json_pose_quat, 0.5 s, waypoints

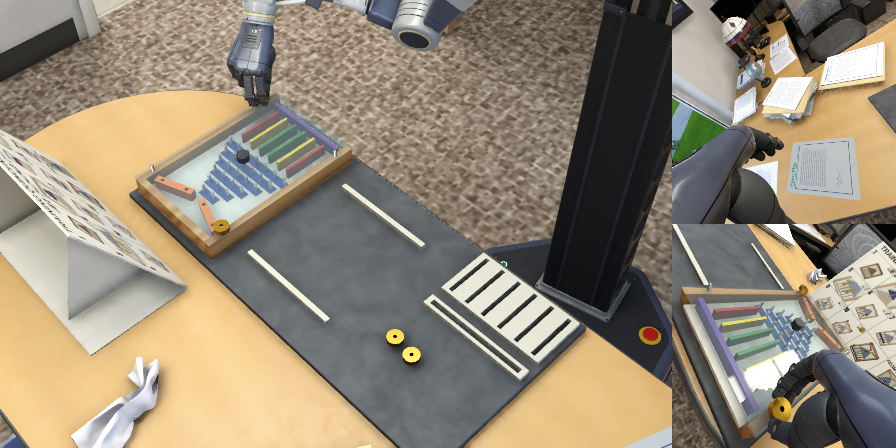R 227 -602 73, 0 0 -100, 95 32 0, 19, tips 14 29 125, 24 62 125, 7 64 126, -10 43 56, -22 41 51. L 370 333 414, 0 0 -100, -100 0 0, 96, tips 15 12 123, 21 -106 124, 4 -106 125, -13 -107 122, -28 -104 102. Base. Camera 1179 297 1189, -52 -40 -76, -58 82 -4
{"right": {"position": [0.227, -0.602, 0.073], "rotation": [0.000, 0.584, 0.811, 0.000], "gripper": 0.019, "thumb": [0.014, 0.029, 0.125], "index": [0.024, 0.062, 0.125], "middle": [0.007, 0.064, 0.126], "ring": [-0.010, 0.043, 0.056], "little": [-0.022, 0.041, 0.051]}, "left": {"position": [0.370, 0.333, 0.414], "rotation": [0.001, 0.707, -0.707, -0.001], "gripper": 0.096, "thumb": [0.015, 0.012, 0.123], "index": [0.021, -0.106, 0.124], "middle": [0.004, -0.106, 0.125], "ring": [-0.013, -0.107, 0.122], "little": [-0.028, -0.104, 0.102]}, "base": [0.000, 0.000, 0.000]}

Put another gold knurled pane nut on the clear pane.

{"right": {"position": [0.229, -0.601, 0.073], "rotation": [-0.002, 0.907, 0.420, 0.000], "gripper": 0.004, "thumb": [0.018, 0.047, 0.119], "index": [0.023, 0.055, 0.123], "middle": [0.006, 0.054, 0.122], "ring": [-0.010, 0.044, 0.056], "little": [-0.021, 0.041, 0.052]}, "left": {"position": [0.371, 0.334, 0.413], "rotation": [0.003, 0.707, -0.707, 0.000]}}
